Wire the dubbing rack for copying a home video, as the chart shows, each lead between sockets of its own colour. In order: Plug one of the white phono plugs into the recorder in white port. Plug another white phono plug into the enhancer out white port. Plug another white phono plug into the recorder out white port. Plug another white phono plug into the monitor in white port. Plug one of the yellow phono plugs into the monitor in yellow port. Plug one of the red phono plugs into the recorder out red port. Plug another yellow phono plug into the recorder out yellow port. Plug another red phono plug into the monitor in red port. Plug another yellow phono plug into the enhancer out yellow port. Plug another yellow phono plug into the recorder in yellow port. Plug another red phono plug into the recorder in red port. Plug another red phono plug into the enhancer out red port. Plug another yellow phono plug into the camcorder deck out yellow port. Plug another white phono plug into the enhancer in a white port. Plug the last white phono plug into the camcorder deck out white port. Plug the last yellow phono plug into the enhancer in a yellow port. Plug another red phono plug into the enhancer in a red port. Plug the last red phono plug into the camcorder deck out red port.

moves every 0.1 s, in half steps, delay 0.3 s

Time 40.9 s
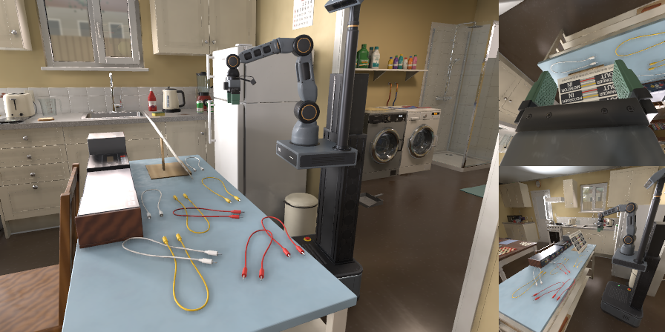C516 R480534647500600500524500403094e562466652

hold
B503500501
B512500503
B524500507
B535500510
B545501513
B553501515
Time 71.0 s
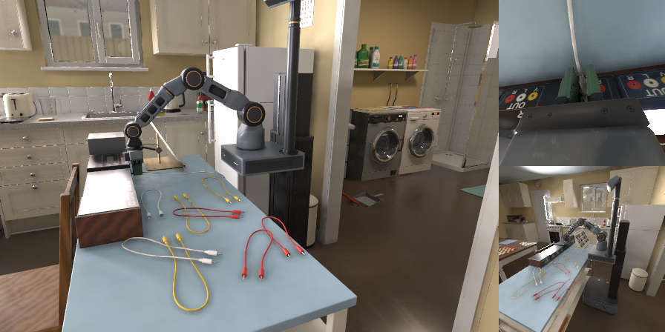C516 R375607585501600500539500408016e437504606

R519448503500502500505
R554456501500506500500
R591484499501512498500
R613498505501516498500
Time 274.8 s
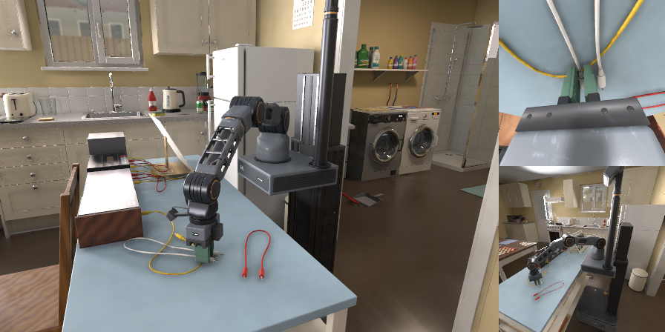C516 R470615430500600500529500596010e497527501

hold
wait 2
R500472500
R498444503500502500500
R494432518500512500500
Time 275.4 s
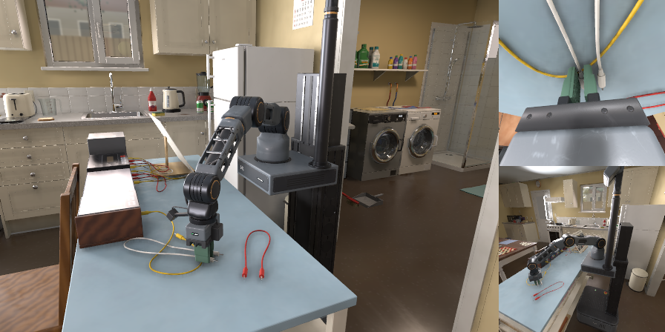C516 R471615430500600500529500596010e497527501

R487442539500524500500
R474456571500548500500
R465472602501568498500
R461482617501576498500
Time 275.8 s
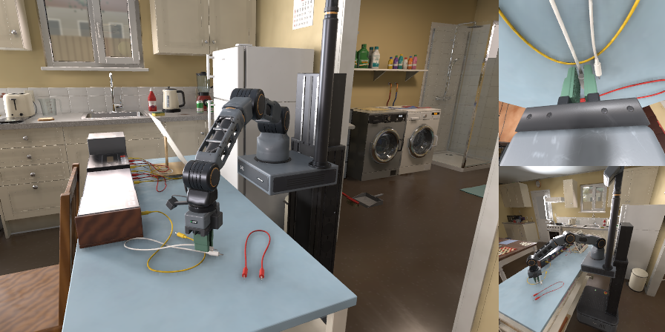C516 R470605432500600500535500594010e497515504

R459484620500580500500
R460484618500580500500
R457484616503582499500
R452488604503584499500
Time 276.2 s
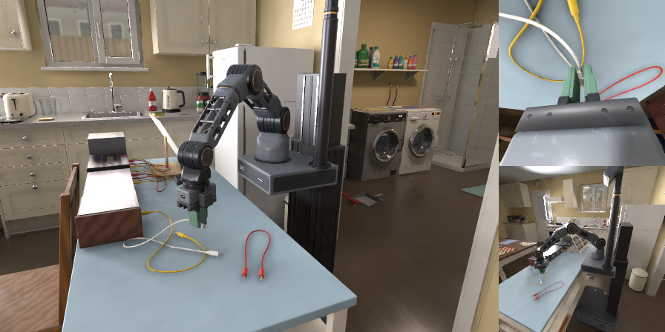C516 R462599454500600499576500565010e493497517

R447494587500584500500
R439500564500586500500
R431506545500586500500
R428510532499586502500
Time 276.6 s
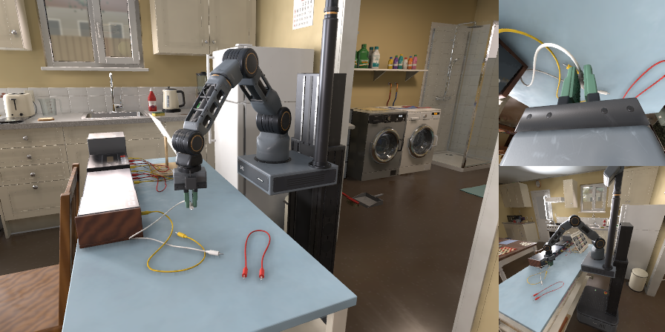C516 R452596477500600499600500508010e489488529

R429510526496584502500
R427510525498584503500
R431510522499578502500
R448508518499562502500
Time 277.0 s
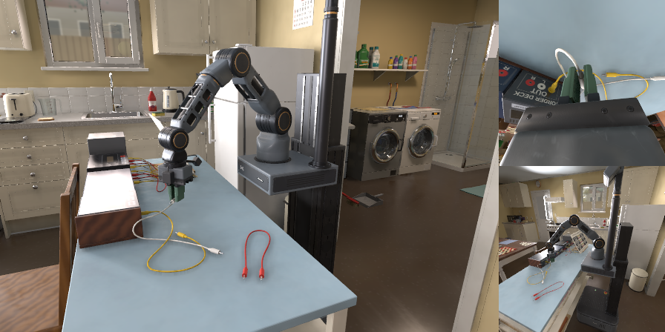C516 R435597487499600498580500440010e482491532

R465504512499542502500
R481502505499524502500
R492502502
R497500501500502500500
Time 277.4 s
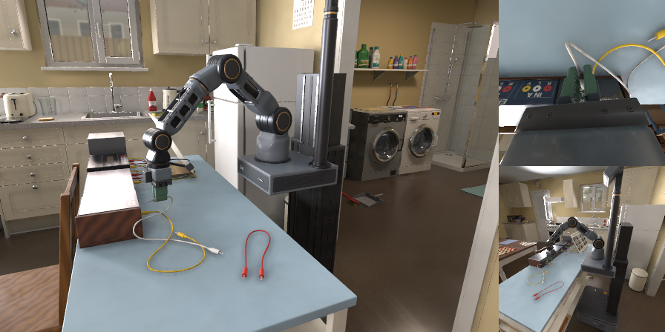C516 R424599491497600499546500411010e476495534

hold
hold
hold
hold
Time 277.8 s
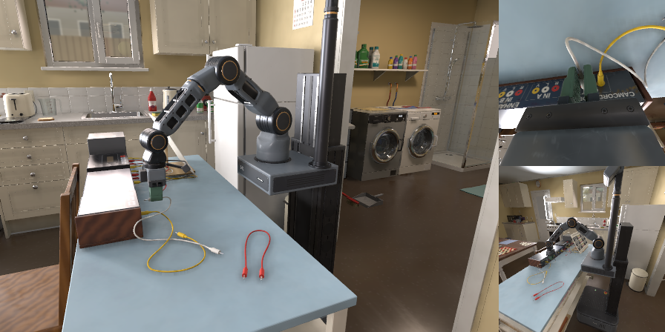C516 R423599491497600498539500408010e475496534

R487500530
R473500558
R464500574
R461504577
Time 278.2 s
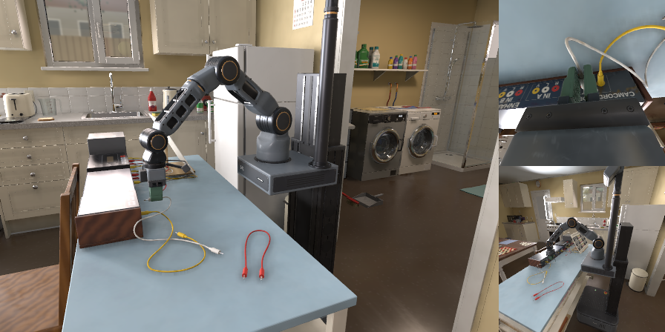C516 R422599494497600499540500408010e475496535

R463514571
R471524557502502501500
R481530533
R492528509
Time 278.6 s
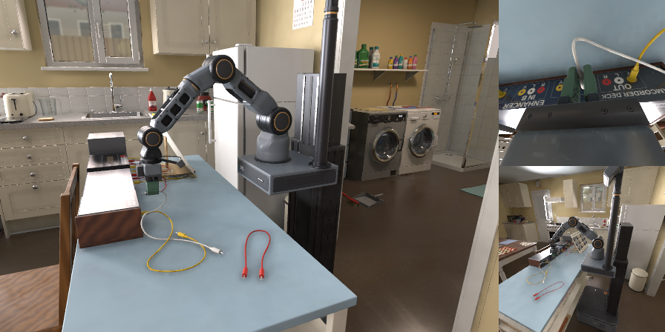C516 R413601511497600498539499408010e470495542

R497518501
R500508500
R500502500
hold
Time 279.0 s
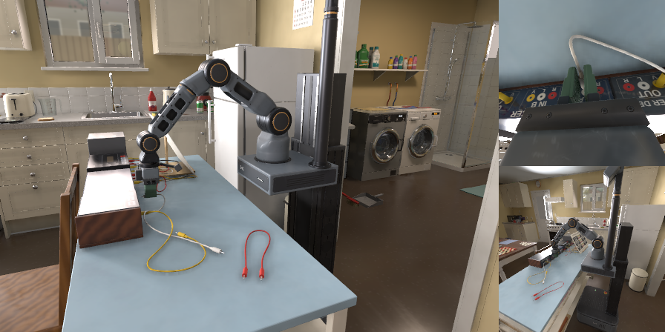C516 R411606514497600499539500408010e467498543

hold
hold
hold
R498500499
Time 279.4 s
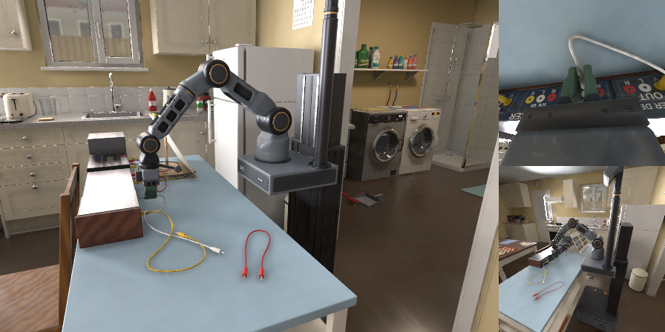C516 R411606514497600499539500408010e467499543

R495500497
R490500497
R490500497
R490500497
R490500497
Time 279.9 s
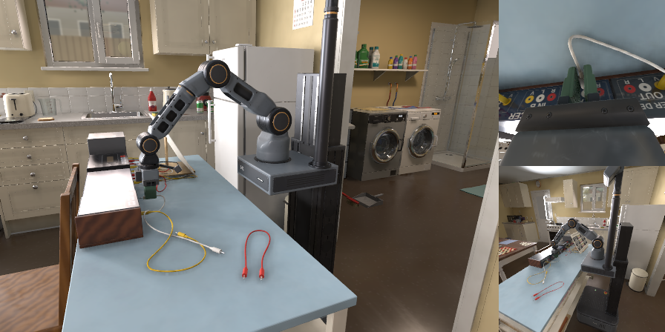C516 R410606513497600499539500408010e467499543

R490500497
R490500497
R489498496
R487498495
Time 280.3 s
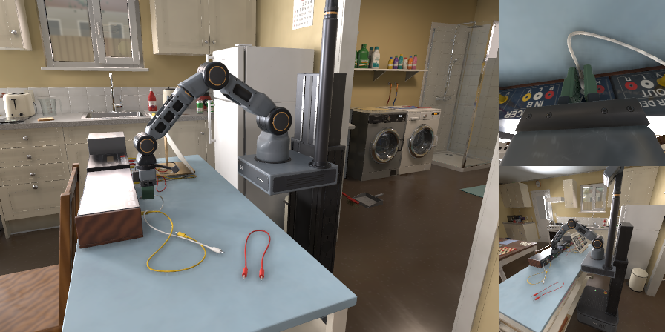C516 R408607513497600499539500408010e466501543

R485498494
R487498495
R485498494
hold
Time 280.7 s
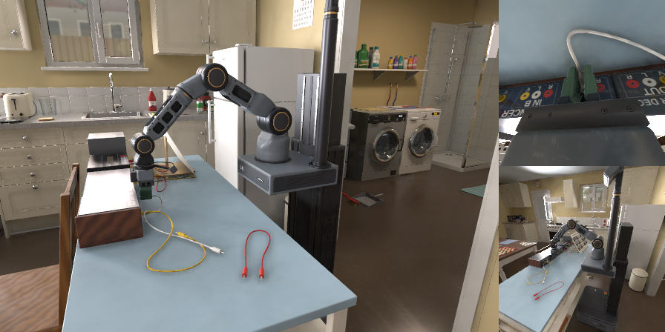C516 R406607512498600499539500408010e465502542

hold
hold
R485496494
R482496492
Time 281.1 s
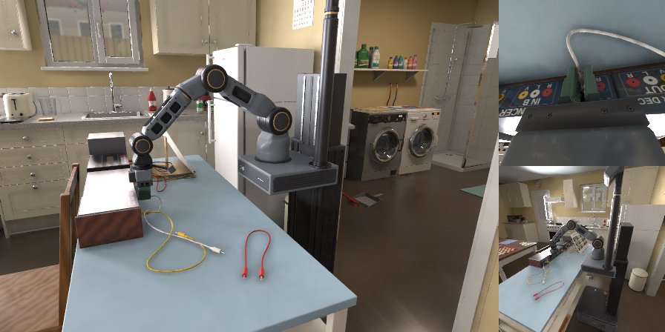C516 R406607512498600500539500408010e464503542

R483496493
hold
hold
R495496497
R500496500
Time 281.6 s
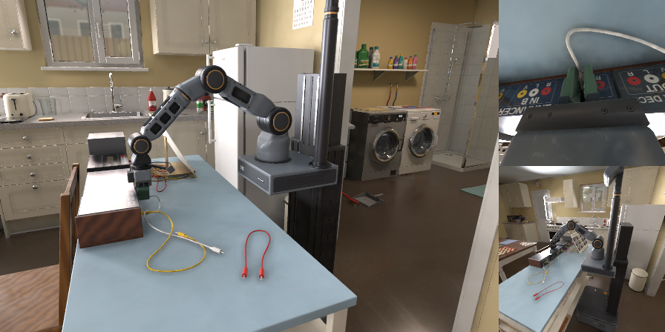C516 R405607511499600500539500408010e464504542

hold
R500494500
hold
hold
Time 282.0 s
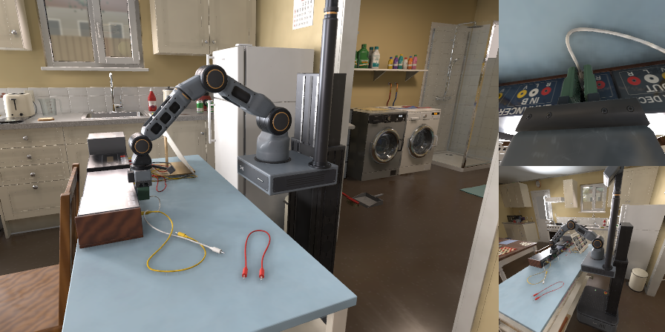C516 R405607511498600499539500408010e464503542

R500500500500500500500
hold
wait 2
R502500501500500500510
R502500501500500500506
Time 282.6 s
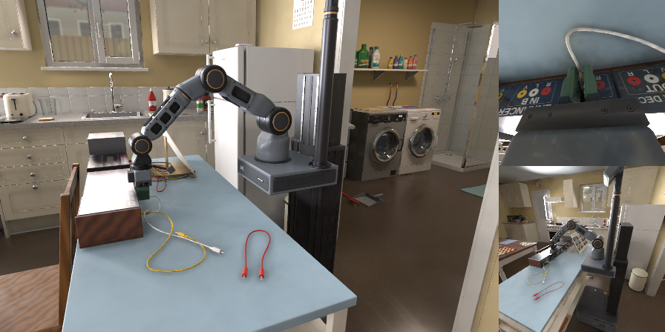C516 R405607511498600499539500408010e464503542

hold
hold
hold
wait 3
R504470500499498502500
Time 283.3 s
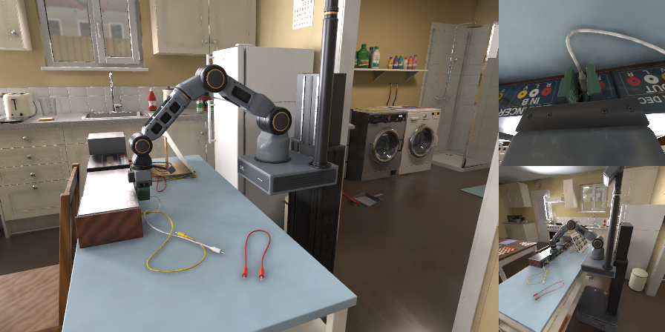C516 R405607512498600499539500408016e464503542

R514446496499494502505
R542456472500474500500
R570486444501450498500
R585500422501434498500
R589502416501426498500
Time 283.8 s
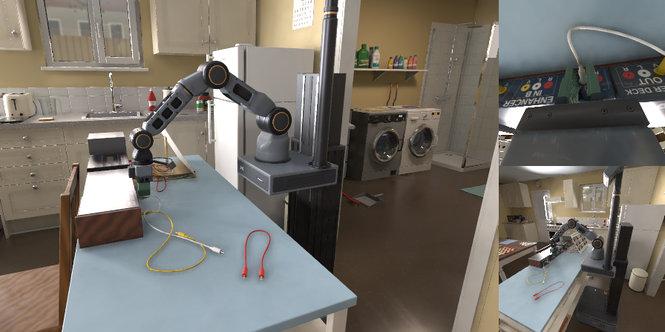C516 R408599511497600499543500410017e469497542

R588502410501422498500
R587504407501422498500
R584502408501422498500
R585504406501422498500
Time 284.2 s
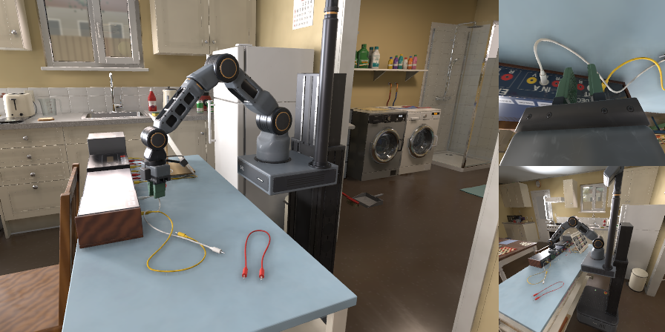C516 R426599494498600498581500442021e478493534

R584504408500422500500
R585504406500422500500
R585502406501422498500
R583504410501424498500
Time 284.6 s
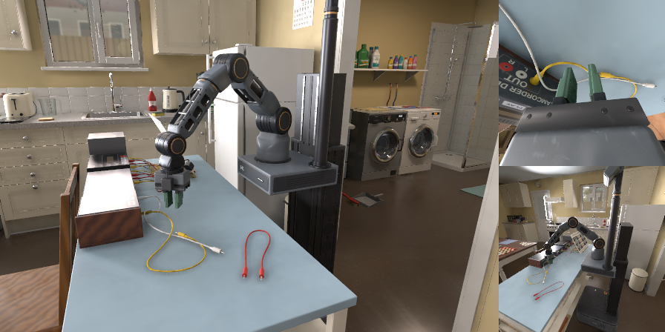C516 R445600474500600499600500497021e486495524

R583502410500424500500
R578502416500430500500
R562502434500444500500
R543502455500462500500
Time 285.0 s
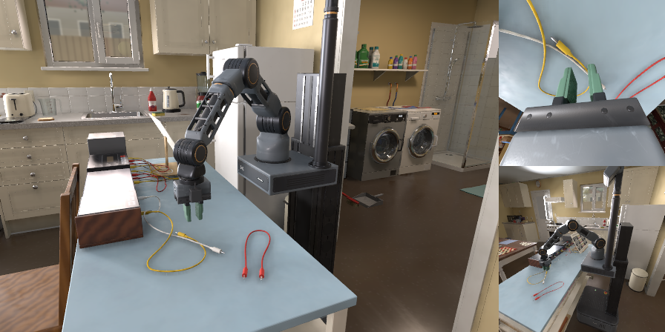C516 R464601454500600500585500553021e495500513

R522500478498480499500
R508500491498492499500
hold
R501500498500498500500
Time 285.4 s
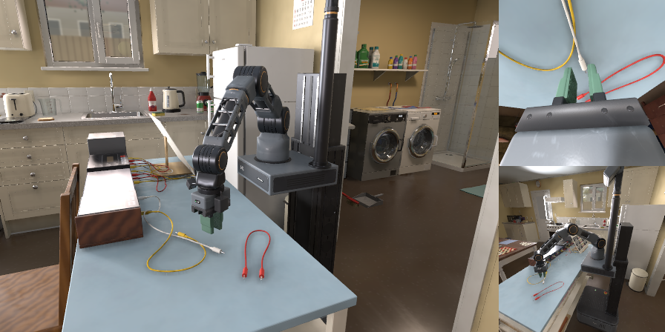C516 R476601442500600501559500580021e500505508

hold
hold
hold
R500524504491496488500
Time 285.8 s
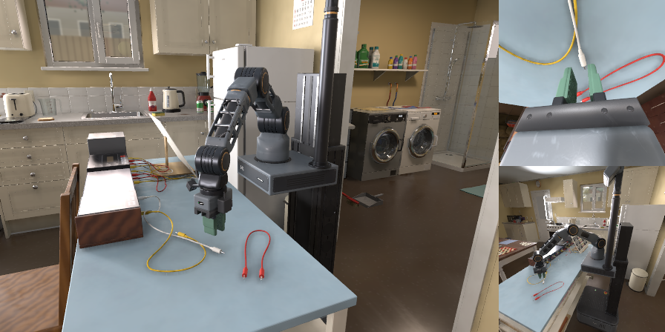C516 R476601441500600500557500582021e500505508

R501548505484490476500
R500554507486490480500
R500546504493494489500
R501532503
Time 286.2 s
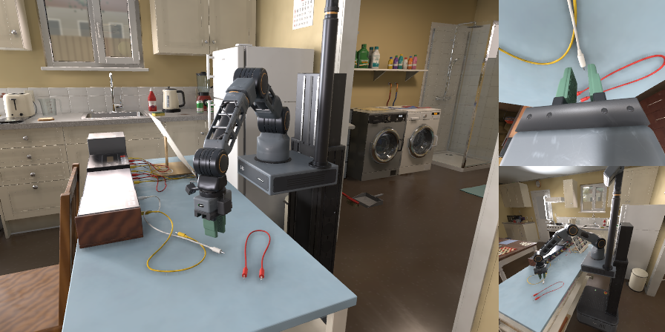C516 R477606441509599494554500584021e498507508

R500522500
R500514500
R500510500
R500508500
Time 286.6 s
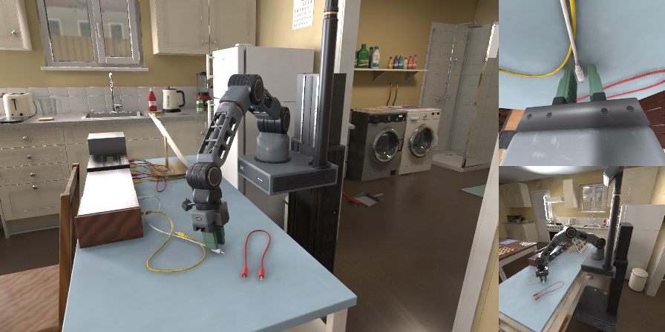C516 R477614442514599492552500585021e495511507

R500508500500500500478
R500508500
hold
hold
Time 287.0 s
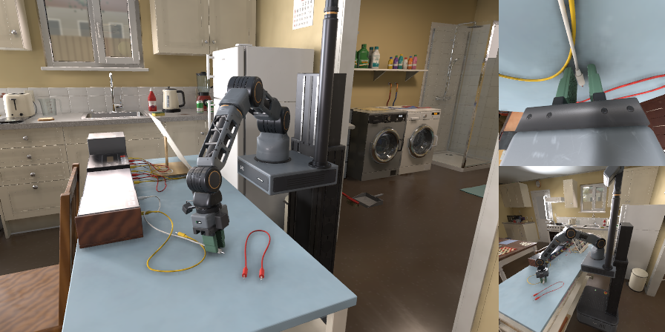C516 R477615442514599491552500585021e495512506

hold
hold
hold
hold
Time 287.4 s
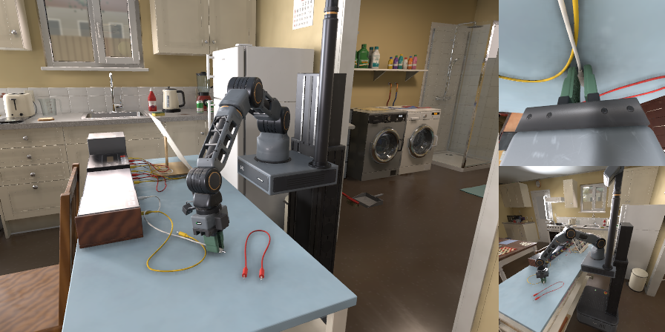C516 R477616442514599492552500585010e495513506

R500474500
R501444503500502500500
R503430518501510503500
R504438540502520504500
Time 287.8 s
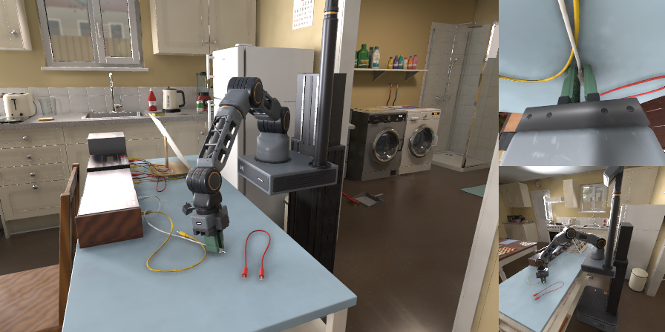C516 R477612442514599491552500585010e495511507

R509456575506540506500
R512474609511560509500
R512482630513570510500
R504486630512574507500
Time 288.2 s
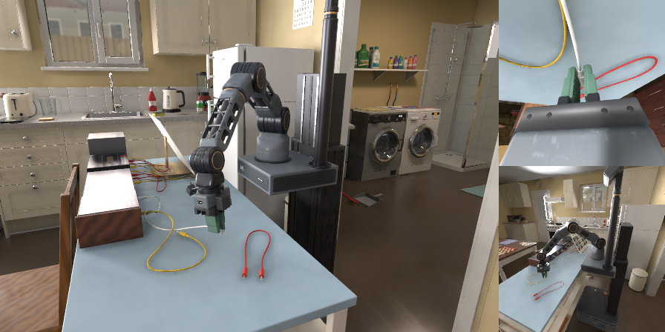C516 R478601451510599491566500576010e498497514

R481492626511578504500
R458496622511580502500
R433502609507580500500
R414506595503582499500
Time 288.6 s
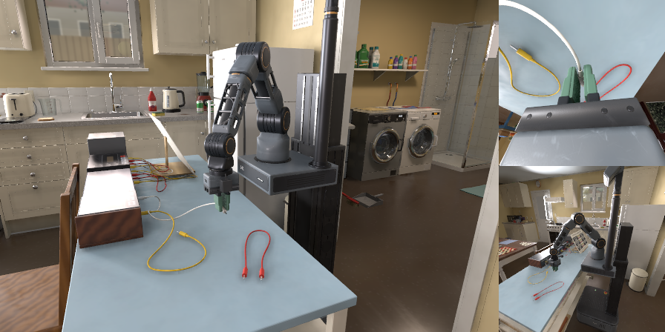C516 R477598478501600497595500530010e501483528

R395508573499584502500
R386508544495584504500
R379504505492584505500
R374502474490582508500
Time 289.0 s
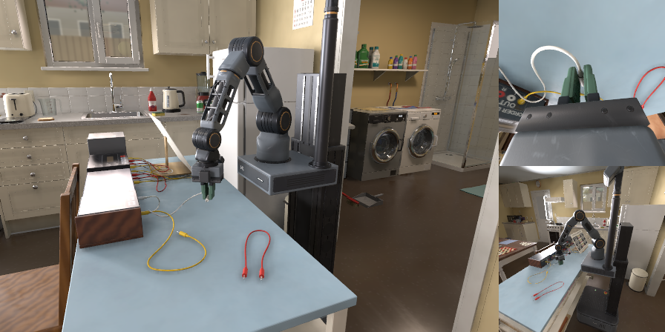C516 R460599498500600498595499470010e493481537

R376500455490576513500
R385502451492568514500
R413512463494550510500
R444524476496530507500
